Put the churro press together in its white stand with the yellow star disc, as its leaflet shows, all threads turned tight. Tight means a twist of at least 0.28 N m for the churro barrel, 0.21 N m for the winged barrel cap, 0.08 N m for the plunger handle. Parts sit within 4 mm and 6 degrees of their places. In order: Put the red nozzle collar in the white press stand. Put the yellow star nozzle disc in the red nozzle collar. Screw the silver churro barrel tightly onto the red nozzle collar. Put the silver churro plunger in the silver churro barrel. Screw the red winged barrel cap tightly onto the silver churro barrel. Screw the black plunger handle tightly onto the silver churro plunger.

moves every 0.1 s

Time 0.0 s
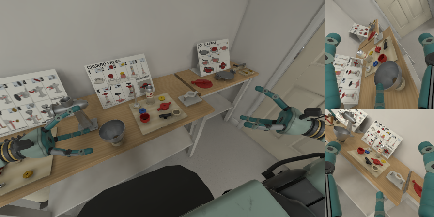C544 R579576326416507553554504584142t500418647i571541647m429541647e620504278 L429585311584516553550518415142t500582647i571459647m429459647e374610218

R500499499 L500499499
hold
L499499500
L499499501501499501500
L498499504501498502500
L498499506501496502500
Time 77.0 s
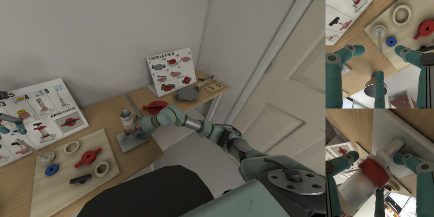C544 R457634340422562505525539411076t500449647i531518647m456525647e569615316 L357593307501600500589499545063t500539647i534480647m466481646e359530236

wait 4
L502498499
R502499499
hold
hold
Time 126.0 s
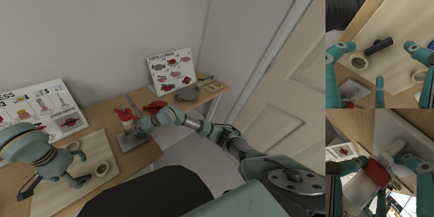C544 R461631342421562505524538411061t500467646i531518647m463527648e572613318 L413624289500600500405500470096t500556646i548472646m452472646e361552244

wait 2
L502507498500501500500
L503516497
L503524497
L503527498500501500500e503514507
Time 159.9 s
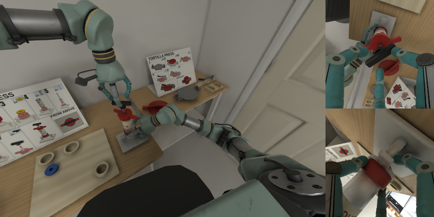C544 R461631342421561505524538411061t500467646i531518647m463528648e572612318 L457573340500600500401500511049t500533647i528484646m472484646e411510286

L500500498500430501500
L500506499500448500500
L500512499
L499515499
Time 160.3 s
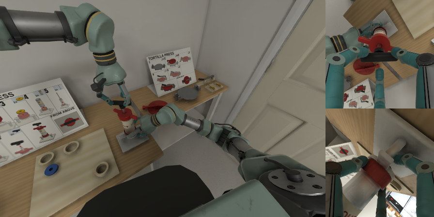C544 R461630342421561505524538411061t500467646i531518647m463528648e572612318 L458575340500600500409500458049t500533647i528484646m472484646e412509286

L499514498
hold
L500504498
hold
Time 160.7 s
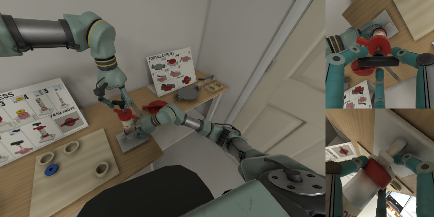C544 R461630342421561505524538411061t500467646i531518647m463528648e572612318 L457578339500600500410500457049t500533647i528484646m472484646e411511287

hold
hold
Lt500495500i497502500m503502500
L500499499500501500500t500488500i490506500m510506500
Lt500488500i490506500m510506500
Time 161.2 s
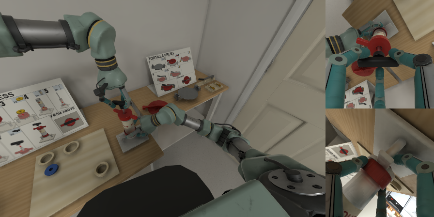C544 R461630342421561505524538411061t500467646i531518647m463528648e572612318 L457578340500600500409500458036t500525647i523487647m477487647e411512287

L500499499500502500500t500495500i495503500m505503500
L500498498500503500500t500494498i493504497m507504497
L500499498500503500500t500489495i487508493m513507493
L500500498500506500500i488507494m512507494
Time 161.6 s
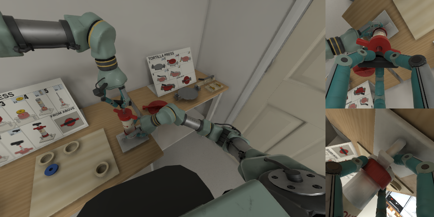C544 R461630342421561505524538411061t500467646i531518647m463528648e572612318 L457578339500600500408500460021t500517645i515493644m482489645e411512287

L499501499500520500500t500491496i489505495m513508493
L498502499500536500500t500492497i489502496m515510492
L498502499501550500500i490501496m516510491
L498502499500556500500t500492496i489501496m517511491
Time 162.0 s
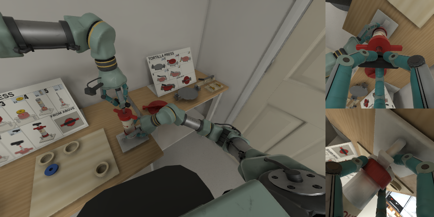C544 R461630342421561505524538411061t500467646i531518647m463528648e572612318 L457579340500600500400500497018t500516645i514495644m482490645e410512287

L498502500500559500500t500490495i486502494m519512489
L498503500500559500500t500488494i484502493m521514488
L498503500500559500500m521514487
L499503500500559500500i485501493m520513488
